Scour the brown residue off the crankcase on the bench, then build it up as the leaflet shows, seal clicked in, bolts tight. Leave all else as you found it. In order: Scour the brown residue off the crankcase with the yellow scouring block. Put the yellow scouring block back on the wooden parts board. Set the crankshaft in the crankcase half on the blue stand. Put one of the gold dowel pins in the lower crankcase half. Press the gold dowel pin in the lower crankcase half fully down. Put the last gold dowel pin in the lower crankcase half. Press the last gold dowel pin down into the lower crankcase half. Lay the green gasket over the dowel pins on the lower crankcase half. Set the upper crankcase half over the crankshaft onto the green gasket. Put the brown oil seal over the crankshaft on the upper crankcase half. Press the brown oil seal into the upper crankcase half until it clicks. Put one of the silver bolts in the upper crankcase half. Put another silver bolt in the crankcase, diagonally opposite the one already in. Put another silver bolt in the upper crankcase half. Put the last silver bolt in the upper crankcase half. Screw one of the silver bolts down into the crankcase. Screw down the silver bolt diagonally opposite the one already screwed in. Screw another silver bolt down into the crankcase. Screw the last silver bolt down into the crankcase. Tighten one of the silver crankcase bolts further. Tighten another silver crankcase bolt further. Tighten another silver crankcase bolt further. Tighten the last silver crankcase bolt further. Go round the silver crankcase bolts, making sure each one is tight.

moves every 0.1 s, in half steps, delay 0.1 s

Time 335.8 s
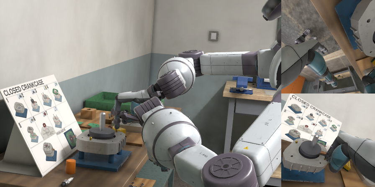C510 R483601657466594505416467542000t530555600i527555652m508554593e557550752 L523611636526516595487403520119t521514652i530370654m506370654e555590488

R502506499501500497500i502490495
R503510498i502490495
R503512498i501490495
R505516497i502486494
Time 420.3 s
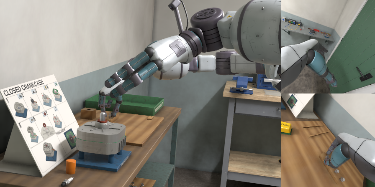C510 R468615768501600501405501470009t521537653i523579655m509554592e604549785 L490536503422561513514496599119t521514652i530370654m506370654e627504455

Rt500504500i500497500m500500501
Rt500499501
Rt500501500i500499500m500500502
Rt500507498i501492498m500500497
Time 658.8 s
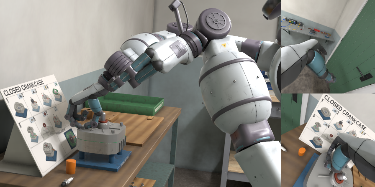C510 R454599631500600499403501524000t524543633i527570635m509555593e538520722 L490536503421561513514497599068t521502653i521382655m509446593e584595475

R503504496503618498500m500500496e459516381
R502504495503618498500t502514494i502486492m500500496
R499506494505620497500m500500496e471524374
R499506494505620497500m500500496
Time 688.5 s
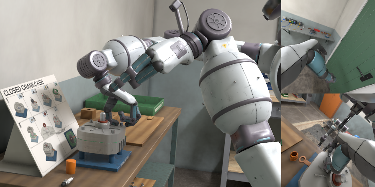C510 R487601649500600500600500499009t524537633i526580635m509555593e536528719 L490537503422561513514496599068t521502653i521382655m509446593e584596475

hold
hold
hold
hold
R499498498i500499499
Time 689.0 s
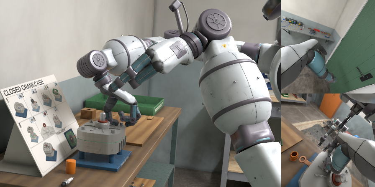C510 R487600649500600500600500499010t524537633i526580636m509555593e536528720 L490537503422561513514496599068t521502653i521382655m509446593e584596475

R501494497502498499500i500499500
R501492497
R501492497t500501500i500498500
R500494500500502500500t500505500i501495500
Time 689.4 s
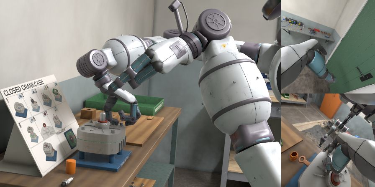C510 R487599648500600501600500499009t524537634i526579636m509555593e536528719 L490537503422561513514496599068t521502653i521382655m509446593e584596475

Ri501495500
R499500503500502500500i501495500
R500500500t500503500i500495500
R500500500500502500500i500495500
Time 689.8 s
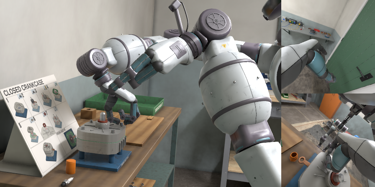C510 R487599648500600500600500498002t524542634i527573636m509555593e536528719 L490537503422561513514496599068t521502653i521382655m509446593e584596475

R499500498500510500500t500503500i500495500
R497500499500548500500t500504500i500499500e516502532
R497502499500588500500t500502498i500497498e532504565
R497502502500612500500t501507496i502492495m500500497e544502588
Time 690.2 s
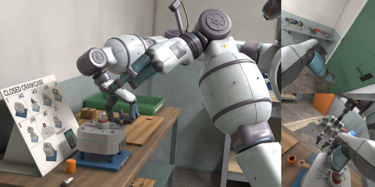C510 R486599648500600501599500486000t524544634i527570636m509555593e537528721 L490537503422561513514496599068t521502653i521382655m509446593e584596475

R497502504498618501500t502512493i503487492m500499496
R497498504498620501500t502514493i503486492e567490607
R498498505497620502500i502485492m500500496e571476603
R500500504497614502500m500500496
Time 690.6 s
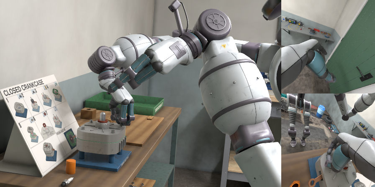C510 R485599648500600502550502413000t524545633i530570635m509554589e546527739 L490537503422561513514496599068t521502653i521382655m509446593e584596475

R503500505497608502500m500500496e566450573
R502500503497594502500t504514493i494489493m500500496
R503500501497578502500e542426529
R500500500497566504500t507515493i496487492m500500496
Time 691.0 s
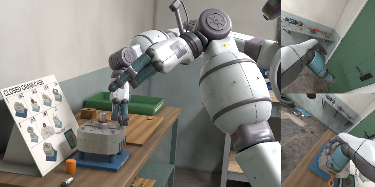C510 R486599649501600502481502402000t522545633i532568636m509554584e559517753 L490537503421560513514496599068t521502653i521382655m509446593e584596475

R497502502499560503500e519408489
R498504501498538501500i503485491m500500497
R500504500
R500504500500502500500m500501498
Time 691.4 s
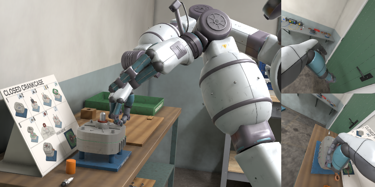C510 R485598649500600500449500414000t524544634i528569636m509554580e563502753 L490537503422561513514496599068t521502653i521382655m509446593e584596475

hold
hold
hold
R500500500500500500500
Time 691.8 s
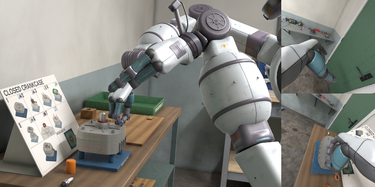C510 R485598649500600500449500414000t525545634i531568636m509555579e563501753 L490537503422561513514496599068t521502653i521382655m509446593e584596475

hold
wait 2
R502502499t502510495i499490494
R502504499t500502499i499498499
R502504499500502500500t500499500i501500500
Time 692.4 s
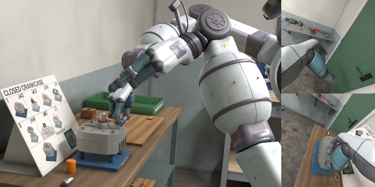C510 R485598649500600500449500414000t524545634i530568636m509555579e563501753 L490537503422561513514496599068t521502653i521382655m509446593e584596475

Ri501501500
Rt501499500
R500502500500498500500t501498500i500502500
R500502500500478500500t501495500i501505500
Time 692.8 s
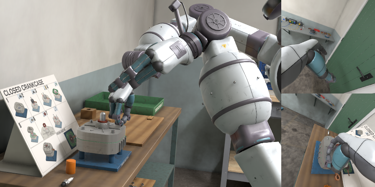C510 R485599649500600500448500414000t524543633i531569636m509555579e563501753 L490537503422561513514496599068t521502653i521382655m509446593e584596475

R499500498500456500500t500491500i499511499m500499506
R497502499500442500500t499493500i497509500m500498509e482586508
R497500499500428500500t499498500i497505500m500499511
R500500496502416499500i497500500m500500508e458574470
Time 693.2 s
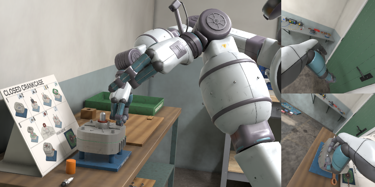C510 R485599649500600500471500404010t525536633i530579636m509554584e562513755 L490537503422561513514496599068t521502653i521382655m509446593e584596475

R502502495501406497500t500502500m500501505e447562450
R500500496501402497500i498499500
R500500496501400497500i499500500e438534422
R503500496502398499500e438518413
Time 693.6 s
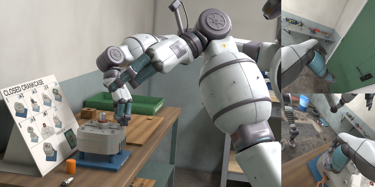C510 R486599649499600500541500409009t524537633i526579636m509554592e552526747 L490537503422561513513496599068t521502653i521382655m509446593e584595475

R503500496502398499500e442504409
R503500496503400498500m500500501
R503500496503400498500e451498408
R503500498504400500500i500499500e461488418
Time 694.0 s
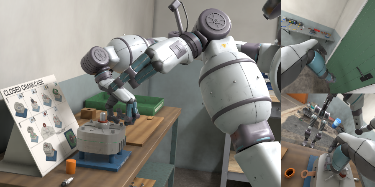C510 R486599648500600499590500457009t524538633i526579636m509554593e542529731 L490537503422561513513496599068t521502653i521382655m509446593e584595475

R500498500504424500500t500503500i501496500
R500498500504462500500t500505500i501495500
Ri501495500
Rt500503500i500495500
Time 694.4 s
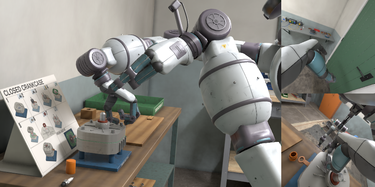C510 R487599648500600500600500499003t524541633i527575636m509554593e536528719 L490537503422561513514496599068t521502653i521382655m509446593e584596475

R498500501503502501500t500503500i500495500
R500500500501504502500t500503500i500495500
R499500498501532502500t500504500i500499500e510498522
R497500499500574500500t500499499i500499499
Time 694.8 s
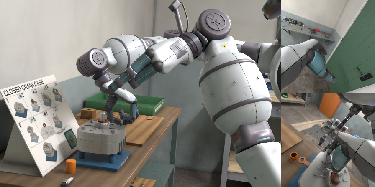C510 R487599648500600501600500496000t524544634i527570636m509554593e536528719 L490537503422561513514496599068t521502653i521382655m509446593e584596475

R497502502500606500500t500505497i501494497m500500498e537508578
R496502505498618501500t501510494i502488493m500499496e553500599
R496498505498620501500t502514493i503485492e564490606
R497498504497620502500m500500496e571486607
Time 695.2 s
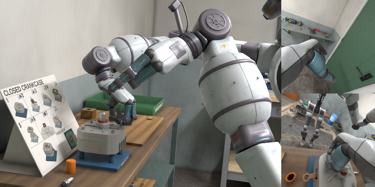C510 R486599648500600502573502431000t524545632i527570635m509554590e542528732 L490537503422561513514496599068t521502653i521382655m509446593e584596475

R498500505496616500500t502514493m500500496e573476599
R500500504497610502500m500500496
R500500504497598502500m500500496e558444559
R502500503497582502500m500500496
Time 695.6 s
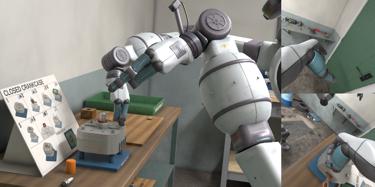C510 R485599649500600502502502400000t524545633i527569636m509554586e555523750 L490537503422561513514496599068t521502653i521382655m509446593e584596475

R504500503497570502500e535424517 Le498498501
R503500501498564501500i503485491m500500496
R503500501500550500500t501507497i502492496m500500499
R503500498501526502500t499500500i499500500m500500502
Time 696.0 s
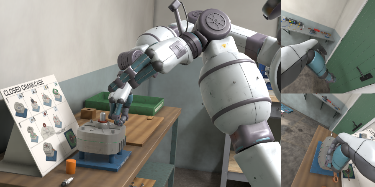C510 R485599650501600500455501411000t524545633i528569636m509554581e562508754 L490537503422561513514496599068t521502653i521382655m509446593e584596475

R503500498501508502500t500499500
Ri499501500
R500502500500502500500t501499500i500502500
Rt501498500
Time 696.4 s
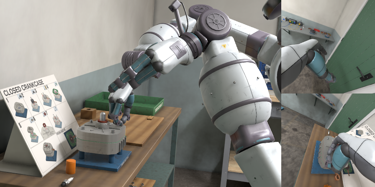C510 R485599649500600501449501414000t523544633i527570636m509554584e563501753 L490537503422561513514496599068t521502653i521382655m509446593e584596475

R500500500500488500500t501494500i499506500
R499500498500466500500t501491501i499508499m500500504e494554515
R500502500500448500500t500493500m500500507
R499502498500436500500t500498500m500501507
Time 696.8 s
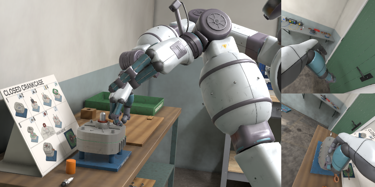C510 R485599649500600501461501408008t524537633i526577636m509554586e563506754 L490537503422561513514496599068t521502653i521382655m509446593e584596475

R499500498499422498500t500502500i500501500m500501505e464582481
R500500496499410498500
R499498494499404498500e446552443
R502502495501400497500
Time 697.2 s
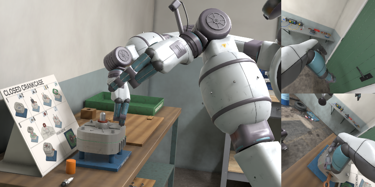C510 R485599649499600500516500401009t524537633i526579635m509554592e557522752 L490537503422561513514496599068t521502653i521382655m509446593e584596475

R500500496502398499500e437524416
R503502496502398499500e438516409
R503500496502400499500e444502408
R503500498503400498500
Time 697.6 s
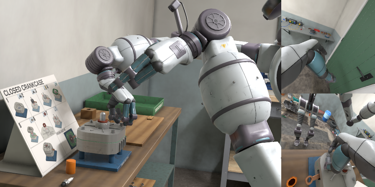C510 R486599648499600499576500435009t524538633i526579635m509554592e545529737 L490537503422561513513496599068t521502653i521382655m509446593e584596475

R503500498504400500500e456490412
R502500499504408500500t500501500i500498500
R502498499504442500500t500504500i501495500
R500500500
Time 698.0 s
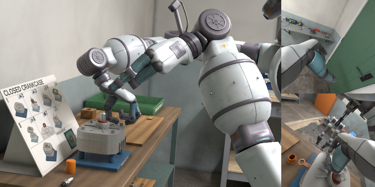C510 R486599648500600499600500495008t524538633i526578635m509554592e537529722 L490537503422561513513496599068t521502653i521382655m509446593e584596475

Rt500504500i501495500
R499502503503502501500t500503500i500495500
Ri500495500
R499500498501514502500t500503500i500495500
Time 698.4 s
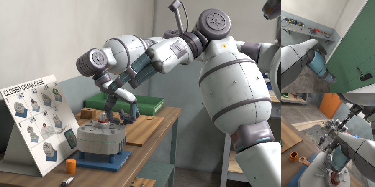C510 R486599648500600500600500498000t524543633i527572635m509554592e536528719 L490537503422561513514496599068t521502653i521382655m509446593e584596475

R499500498500552500500t500504500i500501500e514500533
R496500500500592500500t500502498i500497498
R495500503500614500500t501507496i502492496m500500497e545502589
R497500504498620501500t502512493i503486492m500499496e556496601
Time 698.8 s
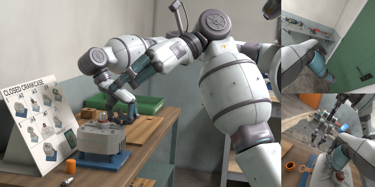C510 R486599648500600502590501457000t524545633i527571635m509554592e539529725 L490537503422561513514496599068t521502653i521382655m509446593e584596475

R497498504498620501500t502513493i503486492e569486608
R498500505497618502500i502485492m500500496e570480601
R500500504497614502500m500500496e571466591
R500500504497606502500m500500496e566450573
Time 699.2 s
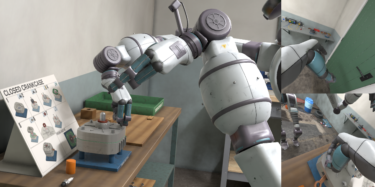C510 R485599648500600502539502408000t524545632i528570635m509554588e550526744 L490537503422561513514496599068t521502653i521382655m509446593e584596475

R502500503497592502500m500500496
R502500503497576502500e539430529
R504500503498566501500m500500496
R503502501498558501500
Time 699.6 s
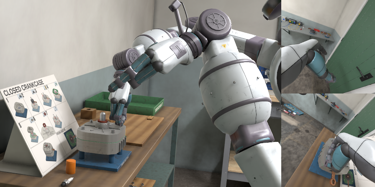C510 R485599649500600501469501405000t525545632i527569636m509554583e561514754 L490537503422561513514496599068t521502653i521382655m509446593e584596475

R504502500498538501500
Ri503486491m500501498
hold
hold
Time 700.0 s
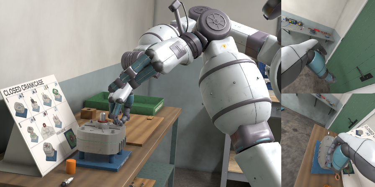C510 R485599650500600500449500414000t524545632i527569636m509555579e563503754 L490537503422561513514496599068t521502653i521382655m509446593e584596475

hold
R500500500
hold
hold
R502500499
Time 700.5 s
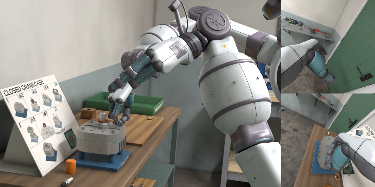C510 R485599650500600500449500414000t525545632i527569636m509555579e563503754 L490537503422561513514496599068t521502653i521382655m509446593e584596475

Rt501508497i502491495
Rt500501499i500498499
R502500499500502500500t500499500i500501500
hold
R502502499t500499500i500501500
R500502500503502501500t501498500i500502500
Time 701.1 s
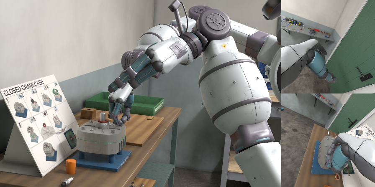C510 R485599649500600500448500414000t524544632i527570636m509555579e563502754 L490537503422561513514496599068t521502653i521382655m509446593e584596475

R500500500501494502500t500495500i499505500
R499498498500470500500t500491501i498510499m500499506
R500500500499450498500t500494500i499507499m500498509e485580515
R497502499499438498500t500498501m500499511
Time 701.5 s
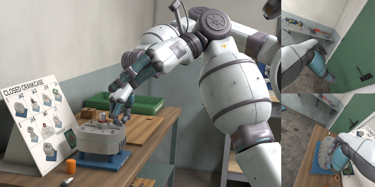C510 R485599649500600501455500411005t524539632i526575636m509555580e563506754 L490537503422561513514496599068t521502653i521382655m509446593e584596475

R498500497500428500500m500501508
R500502496500416500500e455572465
R502500495499406498500t500501500m499501503
R500500496501402497500e441542432
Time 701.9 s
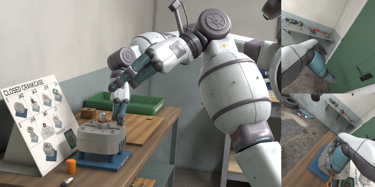C510 R485599649499600501503501400009t524537633i526579635m509554591e557522753 L490537503422561513514496599068t521502653i521382655m509446593e584596475

R501502497501400497500e435528417
R501500497502400499500
R503500496502398499500e441506407
R503500496504398500500
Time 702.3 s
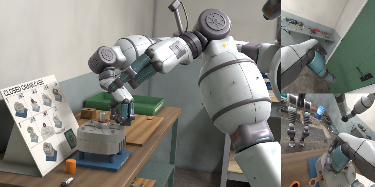C510 R486599649499600499566500425009t524538633i526579635m508554593e546530739 L490537503422561513513496599068t521502653i521382655m509446593e584596475

R503498498504400500500e456486412
R503500498504402500500i500499500
R502498499504432500500t500504500i501496500
R500502500504470500500i501495500
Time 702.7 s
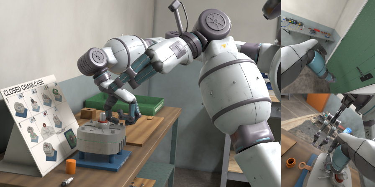C510 R486599648500600499599500485009t524538633i526579635m508554593e538529723 L490537503422561513513496599068t521502653i521382655m509446593e584596475

Rt500504500
Rt500503500i500495500
Ri500495500
R501500497500506500500t500503500
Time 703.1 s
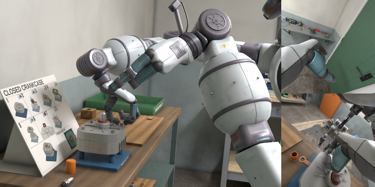C510 R486599649500600500600500498002t524542633i527574635m508554593e536529719 L490537503422561513514496599068t521502653i521382655m509446593e584596475

R499500498500540500500t500503500i500498500e512496525
R497500499500582500500t500504500i500501500
R495500503500610500500t500501499i500498499e539506582
R496502505498618501500t501506496i502492496m500500497e553502599
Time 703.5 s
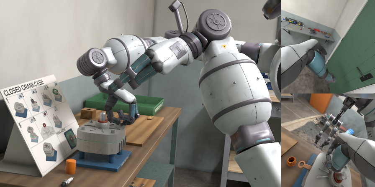C510 R486599648500600501596501472000t524545634i527572636m508554593e538529724 L490537503422561513514496599068t521502653i521382655m509446593e584596475

R497500504498620501500t502511493i503487493m501499496e563490605
R497498504498620501500t502513493i503485492
R500500504497614502500m500500496e570472594
R500500504497606502500t502514493m500500496
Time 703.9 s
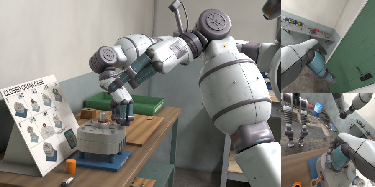C510 R485599648500600503545502410000t524545633i529570635m509554589e549527743 L490537503422561513514496599068t521502653i521382655m509446593e584596475

R502500503497594502500m500500496e557442557
R502500503497580502500m500500496
R503500501497568502500e533426518 Le499498498
R503500501498564501500t503513493m500500497
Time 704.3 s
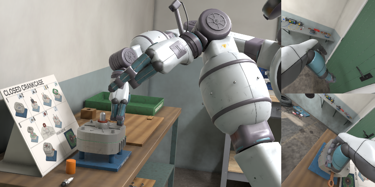C510 R485599649501600502480502402000t524545633i528570635m509554585e560516754 L490537503422561513514496599068t521502653i521382655m509446593e584596475

R503500501498548501500t501506497i500493497m500500499
R502500499499524503500t500499500i500499500m500500502
R502500499501508502500i500501500
R502502499500502500500t500499500
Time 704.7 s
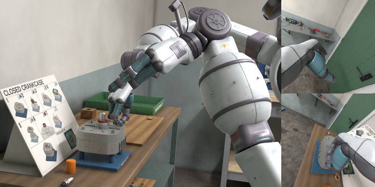C510 R485599650500600500449500414000t523544633i527570635m509554583e563504754 L490537503422561513514496599068t521502653i521382655m509446593e584596475

R502502499500502500500i500502500
Rt500498500i500502500
R500500500500486500500t501494500i500507500m500500501
R499500498500464500500t501492501i499507500m500500504e491560512
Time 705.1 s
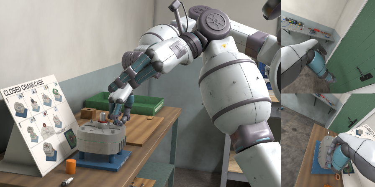C510 R485599649500600501448500415000t523543633i528572636m509554585e563502753 L490537503422561513514496599068t521502653i521382655m509446593e584596475

R497502499500446500500t501495500m500500506
R497500499500436500500t501499500i499502500m500500506e478578498
R499504498499424498500t500501500e467578482
R500498496499412498500i499500500m500500502
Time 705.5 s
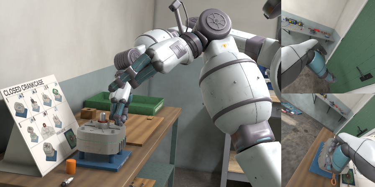C510 R485599649500600501478501402009t524537633i527579636m509554590e561516755 L490537503422561513514496599068t521502653i521382655m509446593e584596475

R502498495499404498500e446554443
R502500495502402499500
R502500495502400499500e436520414
R503502496503400498500
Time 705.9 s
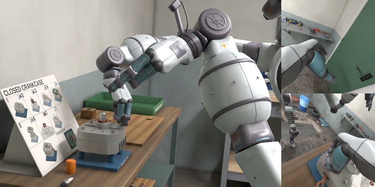C510 R485599649499600500541500409009t524537633i526579636m509554592e551528746 L490537503422561513513496599068t521502653i521382655m509446593e584596475

R501500497503398498500e443502406
R502502499503398498500e452494410
R502498499504400500500
R502498499504410500500t500502500i500498500e465486425
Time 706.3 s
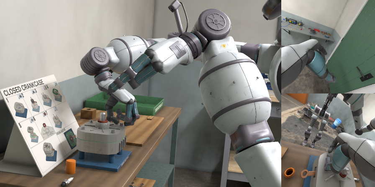C510 R486599648500600498591500458009t524537633i526579636m509554592e540530729 L490537503422561513513496599068t521502653i521382655m509446593e584596475

R502500499504442500500t500505500i501495500
Ri501495500
Rt500504500i501495500
R501502502503502501500t500503500i500495500
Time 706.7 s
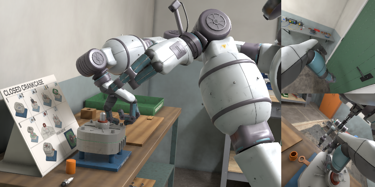C510 R486599648500600499600500499003t524541633i527575636m509554592e536528719 L490537503422561513514496599068t521502653i521382655m509446593e584596475

Ri500495500
R500500500500514500500t500503500i500500499
R497500499500554500500t501502498i501497498e515506535
R497502502500594500500t501507496i502492495m500500497
